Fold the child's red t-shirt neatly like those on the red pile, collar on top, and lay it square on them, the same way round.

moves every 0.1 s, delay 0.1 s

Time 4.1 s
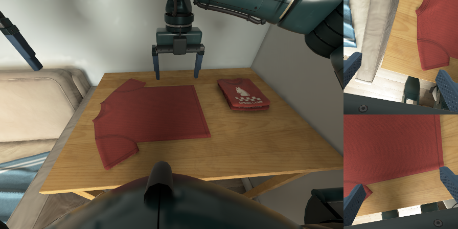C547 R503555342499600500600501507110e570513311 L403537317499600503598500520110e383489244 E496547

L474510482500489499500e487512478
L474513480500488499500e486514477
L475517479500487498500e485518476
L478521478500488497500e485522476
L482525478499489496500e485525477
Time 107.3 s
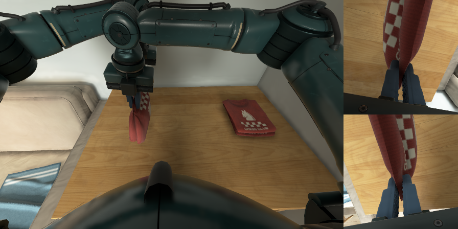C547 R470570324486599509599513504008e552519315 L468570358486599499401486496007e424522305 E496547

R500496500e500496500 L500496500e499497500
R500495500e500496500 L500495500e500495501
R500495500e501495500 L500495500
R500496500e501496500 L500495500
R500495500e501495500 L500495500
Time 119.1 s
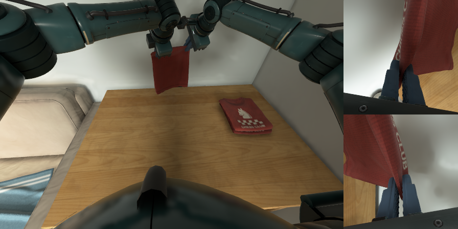C546 R515552405469570564469429563008e581527314 L483552390479570568531571437007e438517303 E494546

hold
hold
R499500500e499506501
Re499516502
Re495522505
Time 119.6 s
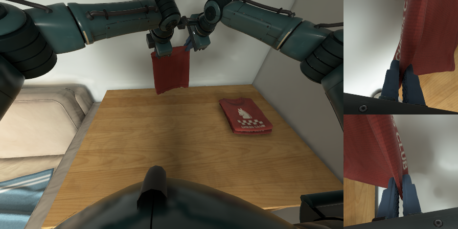C546 R514552405469570564469429563008e580529314 L483552390479570568531571437007e438517303 E494546

Re495524504 Le501497499
Re493524504
Re492522503 Le500499500
Re490522503
Re489522502
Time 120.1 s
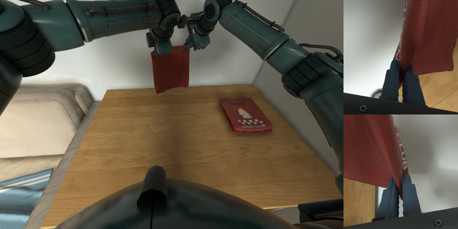C546 R514552405469571564469429563008e576541316 L483552390479570568531571437007e438516303 E494546

R500500500e488522501
Re486520501
Re482520502
Re481519501
Re481516501
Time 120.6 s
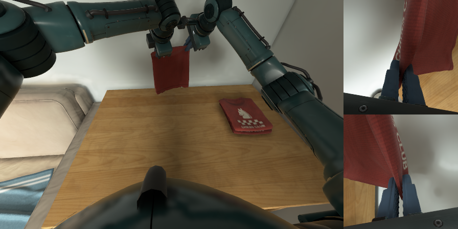C546 R514552405468571563469429563008e568553317 L483552390479570568531571437007e438516303 E494546

Re480515500
Re486511499
hold
hold
hold
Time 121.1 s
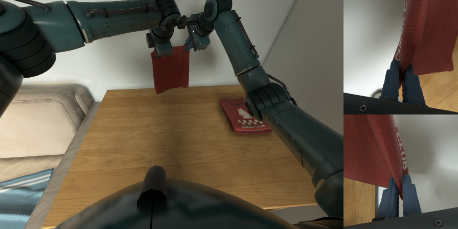C546 R514552405469571564469429563008e562557316 L483552390479570568531571437007e438516303 E494546

hold
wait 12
B500498494
B500492481
B500484464
B500478449
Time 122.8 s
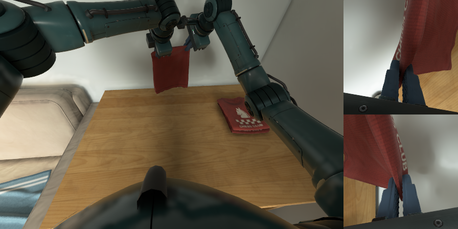C546 R514552405469571564469429563008e566557316 L484552390479570568531571437007e441516304 E494546

B500474439
B499471433
B499471432
B499473437
B500477445
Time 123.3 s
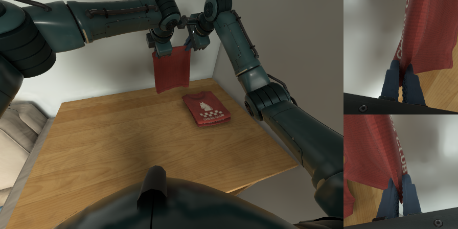C546 R514552405469570564469429563008e566557315 L483552390479570568531571437007e441516305 E494546

B500483459
B500490475
hold
R498499500500501500500
L499500500500500500500
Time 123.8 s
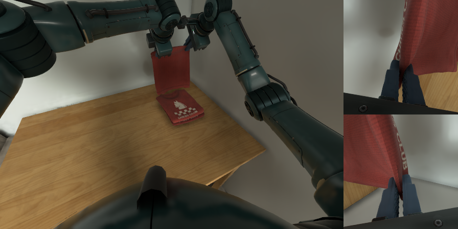C546 R514552405468570564469429563008e562557317 L483552390479570568531571437007e438516303 E494546

hold
hold
R501500500
hold
hold
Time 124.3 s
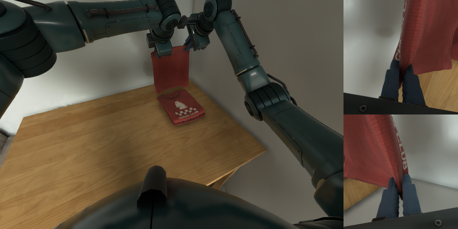C546 R514552405469570564469429563008e562557316 L484552390479570568531571437007e438516303 E494546

hold
hold
hold
hold
hold
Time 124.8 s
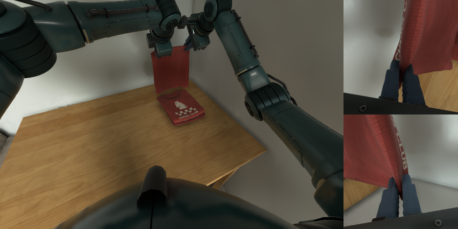C546 R514552405469570564469429563008e562557316 L484552390479570568531571437007e438516303 E494546

hold
hold
hold
hold
hold
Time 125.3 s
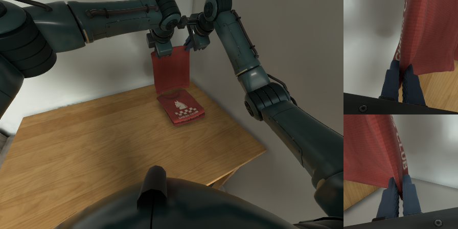C546 R514552405469570564469429563008e562557316 L484552390479570568531571437007e438516303 E494546

hold
hold
R499501507 L499501507501500501500
R498503515501500501500 L497503514
R497504518502500501500 L497505517501500501500
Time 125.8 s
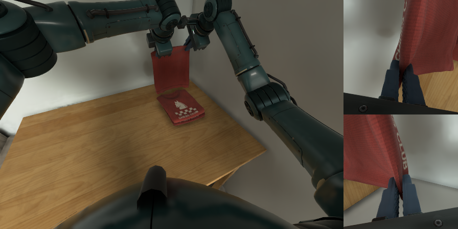C546 R514552407469570564469429563008e561555317 L483552392478570569531572437007e440517304 E494546

R498505517 L497504517502500501500
R498504515502500501500 L498504515502500501500
R498505514503500501500 L498505514502500501500
R498506513 L498506513502500501500
R499505512 L498506512502500501500
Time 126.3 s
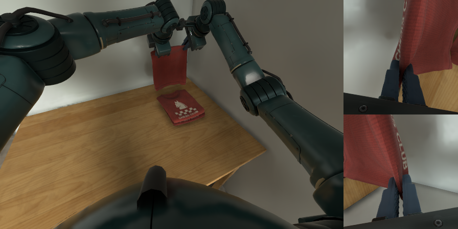C546 R513555415467568566470426561008e557552318 L482555400477568570530573439007e446522305 E494546

R498505511502501501500 L498505510
R498506509 L498506509502500501500
R499508507 L498507507
R499506506501500500500 L498507506
R498507505 L498507505501500500500
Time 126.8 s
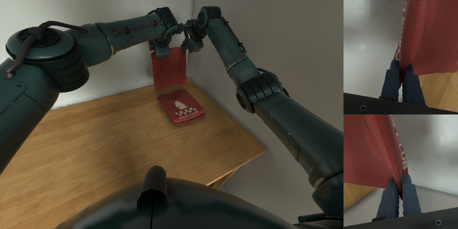C546 R512558420467566567471425560008e554551318 L481558405476566572529575441007e449525305 E494546

R498508504502500501500 L498508504
R499509503 L498509503501500501500
R500510503 L499509503501500501500
R499510503 L499510502
R499511502501500500500 L499511502501500500500
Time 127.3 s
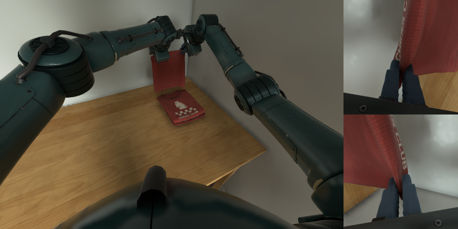C546 R511563422467565568472424558007e553553318 L480563407476564573528576442007e450529306 E494546

R499510502 L499510502
R500509501 L499509500
R500509499 L500509498
R502509497 L501509497
R503508495 L503508495
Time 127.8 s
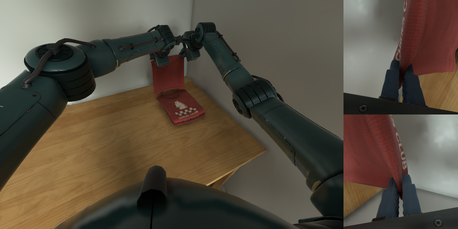C546 R511569422467564569471423558007e554556317 L480569407476564573528576442007e449531306 E494546

R504508492 L503508492e494496500
R505508489 L504508489e493496501
R506508488 L505507488e493498501
R506508488 L506508487
R506508488 L506508487
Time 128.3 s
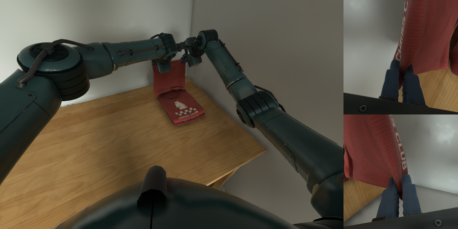C546 R513573417467564569472423558007e560565314 L482573402476564573528577442007e445530306 E494546

R506508488 L506508488
R506509489 L505508489
R505510489 L505509489
R505510489 L505510489
R505509490 L505510489
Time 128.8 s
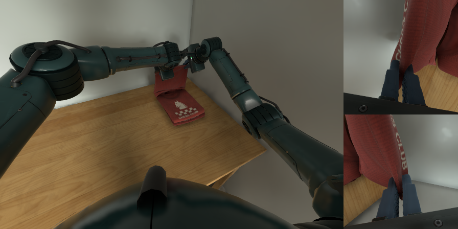C546 R516578411467564569472423558007e566573310 L485578396476564573528577442007e443531306 E494546

R505510490 L505510489
R505510490 L505510490
R505510490 L505510490
R505510490 L505510489
R505510490 L504509490
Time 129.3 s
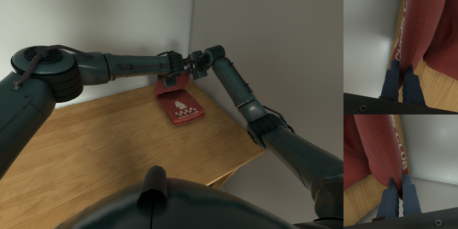C546 R519583405467564569472423558007e571579306 L488583390476564573528577442007e442532306 E494546

R503506494 L503506494
hold
hold
hold
hold
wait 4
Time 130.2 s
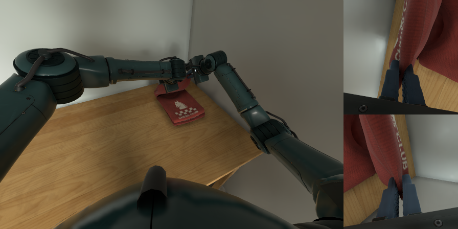C546 R520585403467564569472423558007e572580305 L489585388476564573528576442007e442533306 E494546

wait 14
R503505495 L502505495e501499500
R505509490 L504509490e501499500
R506511488 L506511488
R505510489 L506511488
R506511489 L506511488
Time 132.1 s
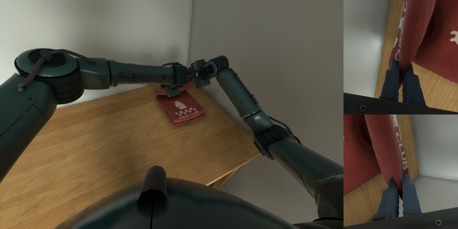C546 R522589399467564569472423558007e576584301 L491590383476564573528577442007e443533307 E494546

R506511488 L506510488
R505510488 L505510489
R505510489 L505510489
R505510490 L505509489
R506509490 L505509488
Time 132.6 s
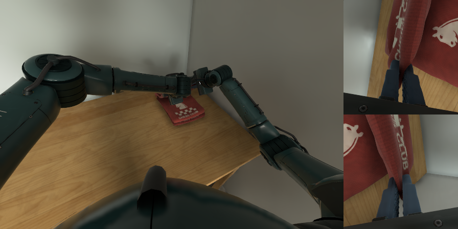C546 R525595392467564569472423558007e580589295 L494595377476564573528577442007e443536307 E494546

R506509489 L505509489
R505509489 L505509489
R505508490 L505508490
R505507490 L505507489
R505508490 L505507489
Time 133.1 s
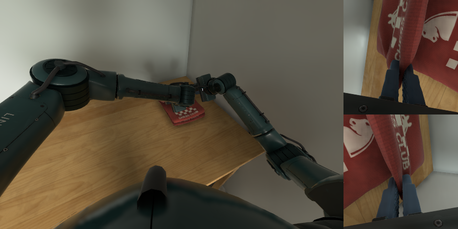C546 R528600387467564569472423558007e585592290 L497600371476564573528577442007e444538307 E494546

R505507490 L505508490e506501500
R505507490e505506489 L505508490
R505507490e505506490 L505506490
R505508490e506505490 L504507490
R505507490e507504490 L504506490
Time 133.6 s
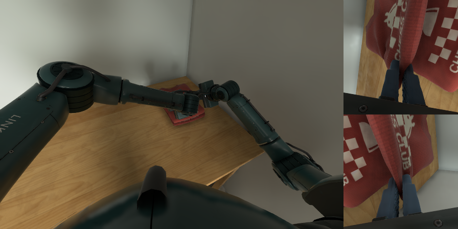C546 R531604381467564569472423558007e588595284 L500604366476564573528577442007e447539307 E494546

R505506490e507504490 L505506490
R505506490 L505506490
R504505491 L504506491
R504505492 L504505491
R502503495 L503503494
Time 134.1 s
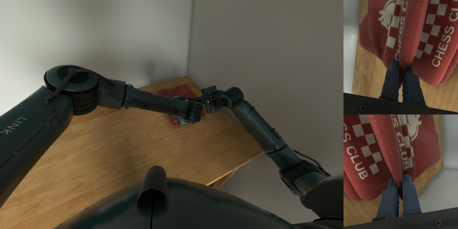C546 R533606376467564569472423558007e592596280 L502607361476564573528576442007e448541306 E494546

hold
hold
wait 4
R501500500500499501500 L500500500
R501501499 L501501498501499501500
R503503497501499500500 L503503496
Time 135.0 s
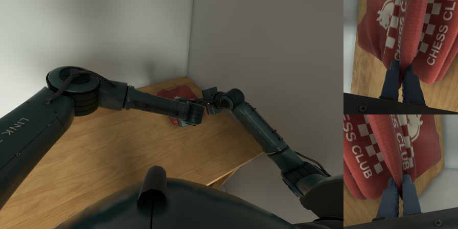C546 R533607376466564569472423558007e592596279 L503607361476564573528577442007e449541306 E494546

R503504497502499500500 L503503495501499501500
R503503497501498501500 L503503495501498501500
R502503497501498501500 L503504495
R502503498 L503504496501499500500
R501504498501500501500 L502503497502499500500
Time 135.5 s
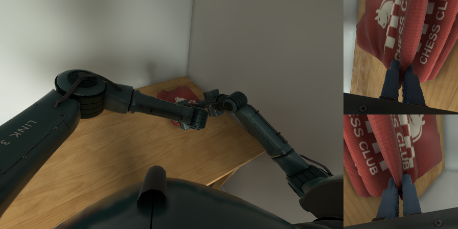C546 R535609374463562569471422555007e595596276 L504609358473562573529578444007e452543306 E494546

R502504497501500501500 L501504497
R502504497 L501504497501500501500
R501503498501500500500 L502503497
R501504499501500500500 L502503498
R501504499 L501504498501500501500
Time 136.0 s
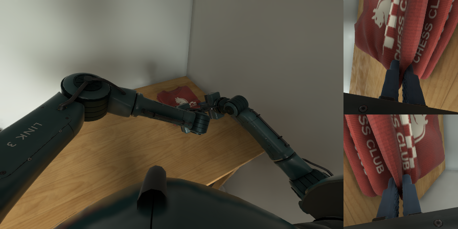C546 R535611373463561570471421554007e596597273 L505611357472561574529579446007e454545306 E494546

R501504498501500501500 L500504499
R501504498 L500504499
hold
hold
hold
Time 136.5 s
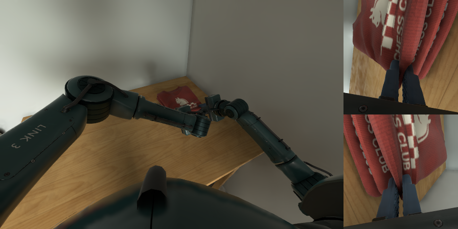C546 R536612372462560570472420553008e596598272 L505612356472560575528580447007e454546305 E494546

R500499501500500500508 L500499500500500500508
R499497502500500500520 L499497501500500500520
R498496503 L498496503
R498495504500500500518 L498495504500500500520
R498494504 L498496503
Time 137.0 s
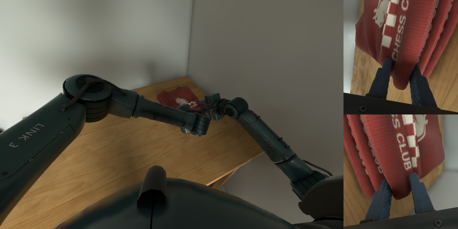C546 R535611374462560570472420553036e596597274 L505610357472559575528580447035e454545306 E494546

R498494504500500500514 L499496503500500500515
R498495504 L498494504
R498495504500500500509 L499495503499500500509
R499495503 L499495503
L499497502
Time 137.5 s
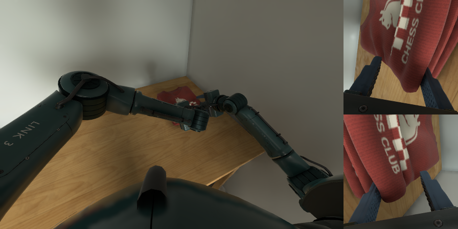C546 R534608375462560570472420553057e595596276 L504608359472560575528580446056e452543306 E494546

R501499497 L501498498
R503499493 L503499493e504498500
R505499491 L505500491e504496499
R505500490e504500490 L505500491
R504499491 L504500491
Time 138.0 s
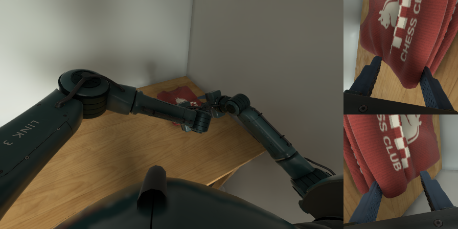C546 R536608372462560571472420553057e597597273 L505608356472560575528580447056e454543306 E494546

R504502490 L504501490
R505498491 L505498491
R504499490 L505498490
R503494490 L504494489
R503489489 L502489489
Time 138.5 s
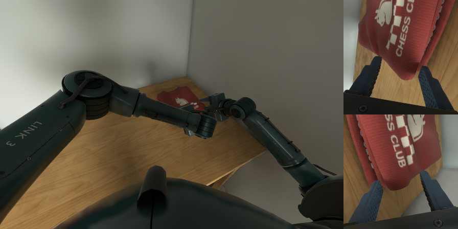C546 R538607367462560570472420553057e600596269 L508606350472560575528580446056e455542305 E494546

R501483488 L500484488
R499482488 L499482488e497486501
R497484490498501499500e501498504 L497484489497501498500
R496487491496502498500 L495487489494502497500
R494489491495502498500 L492489488493503497500
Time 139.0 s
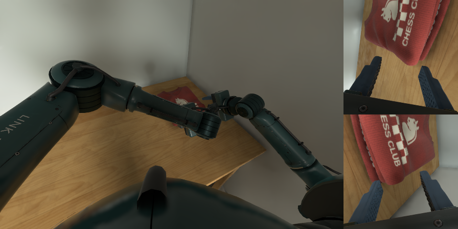C546 R538598361464563569472422556057e602594270 L507598344475564573529577443056e451537306 E494546

R493489491495502498500 L490488487493504497500
R492490490495502498500 L487489485492503497500
R491490490495502498500 L484490485492503497500
R489490490495502498500 L482490484493503497500e473488498
R488490490495502497500 L480491483493503497500e469490497
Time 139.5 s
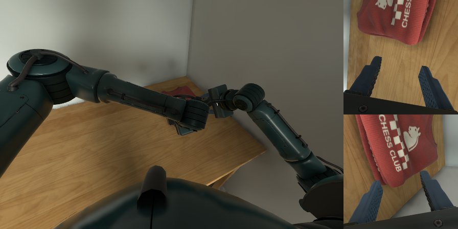C546 R533592355469570564471429564057e598593277 L500592336483575565529566431056e437531306 E494546

R486491489496502497500 L477492482492503498500e467492495
R485492489496502498500 L474492481492503498500
R484493489495502498500 L472493480492503497500
R483493488495502498500 L469493480492504497500
R481495488495502498500 L466495479492504497500
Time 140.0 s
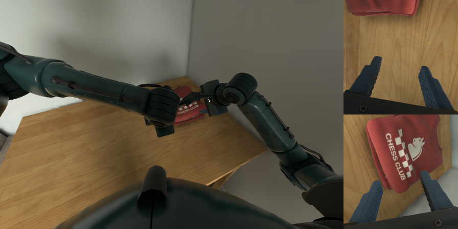C546 R525587349475577559470436571057e589592286 L485587325491584554527554420056e416528302 E494546

R480495489495502498500 L465496479492503497500
R479496489495502498500 L463497478492503497500
R479498489495501498500e481494514 L464498479493503498500e456498472
R486499493e490494508 L477499487496502499500
L492500496
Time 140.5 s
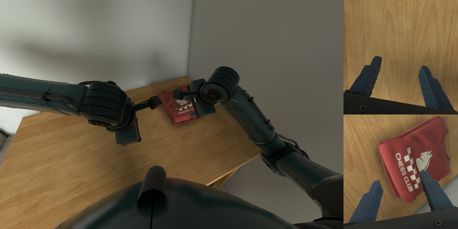C546 R515586344479582554470442576057e580591294 L468586315499590544525543413056e394528290 E494546

R501501500500501500500
hold
hold
R500494503501500501500e503495503
R501488506503500501500e507490506
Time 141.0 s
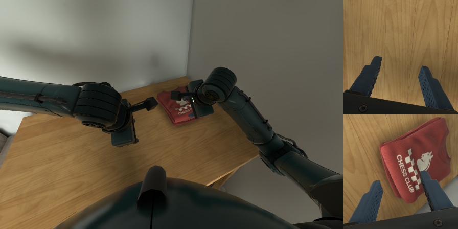C546 R515586344479581554471442576057e580590294 L468586315498590544525543413056e394528289 E494546

R502484508504499501500e510487508
R502482508505499502500e508489507
R503480510505500502500
R502478510506500503500
R503477511507500503500
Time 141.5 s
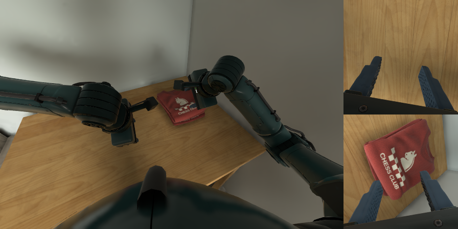C546 R516575349476575561473434570057e583584298 L468586315498590544525543413056e394528289 E494546

R503476512507500502500
R503475512507500502500
R503474512507500503500
R503475512507500503500
R503475512507500503500
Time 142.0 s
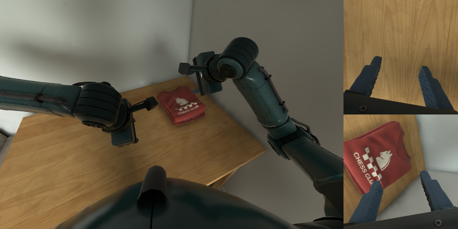C546 R518562355473565570476424561057e584579301 L468586315498590544525543413056e394528289 E494546

R503476512506500502500
R503477511506500502500
R502479510506500503500
R502481509506500502500
R502484508505500501500
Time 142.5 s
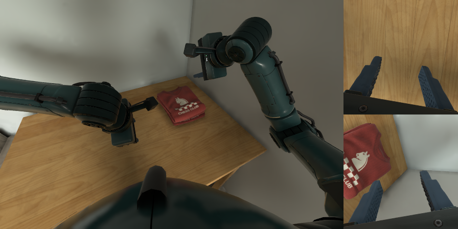C546 R519550361470556577480417552057e584575304 L468586315498590544525543413056e394528289 E494546

R502486506504500502500
R501492503
hold
hold
hold
